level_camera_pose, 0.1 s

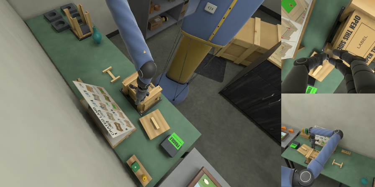R 51 841 350, -1 100 0, 46 0 89, 9, tips 0 -14 177, 15 22 178, -15 12 178. Base. Camera 1059, 6 90 43, 100 -6 0
R513710338499600500546500589009t500500500i500500500m500500500 B500500500

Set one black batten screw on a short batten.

R513712338499600500546500589006t500502499i500501501m500498499
